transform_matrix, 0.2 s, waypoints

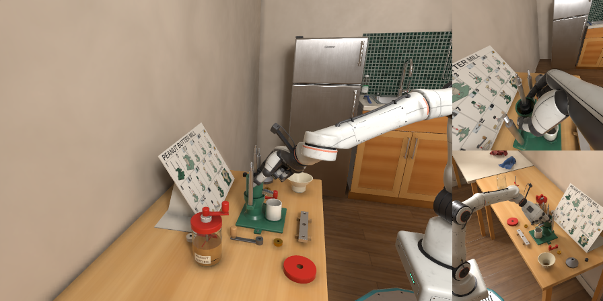R 703 91 153, 67 2 -74, 2 -100 -1, 32, tips 20 31 177, 21 102 178, 9 64 89, -14 61 80, -31 60 72. Base. Camera 545 945 568, 28 -90 -34, -96 -29 -1
matrix: 0.740 0.016 0.672 0.703 0.004 -1.000 0.019 0.091 0.672 -0.011 -0.740 0.153; gripper: 0.032; thumb: 0.020 0.031 0.177; index: 0.021 0.102 0.178; middle: 0.009 0.064 0.089; ring: -0.014 0.061 0.080; little: -0.031 0.060 0.072
base: 0.000 0.000 0.000

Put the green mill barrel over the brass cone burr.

matrix: 0.740 0.017 0.672 0.703 0.005 -1.000 0.019 0.091 0.672 -0.011 -0.740 0.149; gripper: 0.016; thumb: 0.023 0.059 0.170; index: 0.025 0.075 0.170; ring: -0.014 0.062 0.079; little: -0.030 0.059 0.072
